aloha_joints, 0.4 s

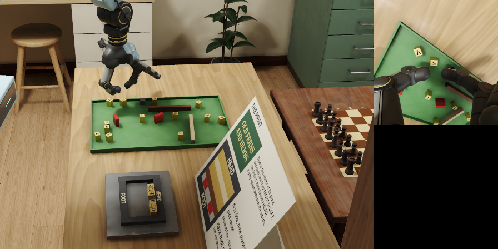R joints -40 31 7 118 -9 27 11, 463 424 68, 5 5 -100, 72 69 7, 19, tips 0 -22 158, 30 125 157, 0 20 160, -30 125 157. Torso joints 514. Camera 698 -1245 1030, -1 84 -55, 100 3 3
[-0.706, 0.546, 0.130, 2.068, -0.161, 0.466, 0.199, 0.12, 0.000, -0.022, 0.158, 0.030, 0.125, 0.157, 0.000, 0.020, 0.160, -0.030, 0.125, 0.157, 0.514]

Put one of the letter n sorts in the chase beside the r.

[-0.703, 0.559, 0.129, 2.069, -0.162, 0.451, 0.197, 0.13, 0.000, -0.022, 0.158, 0.030, 0.124, 0.157, 0.000, 0.020, 0.160, -0.030, 0.125, 0.157, 0.514]
